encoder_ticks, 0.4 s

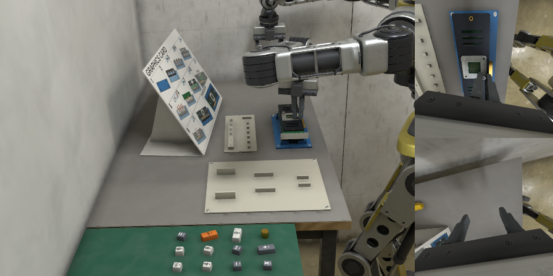R joints 94 32 -98 67 -85 85 -83, 560 -214 121, 0 0 -100, -88 -48 0, 67. L joints 85 34 -99 123 -100 83 14, 328 87 65, 0 0 -100, -97 -25 0, 7. Torso joints 435. Base. Camera -186 1391 722, 48 -75 -46, -86 -51 -7
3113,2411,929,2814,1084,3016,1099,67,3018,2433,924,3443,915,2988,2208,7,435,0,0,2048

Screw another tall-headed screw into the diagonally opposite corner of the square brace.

3113,2411,929,2814,1084,3016,1099,67,3036,2431,906,3444,922,2973,1635,0,435,0,0,2048
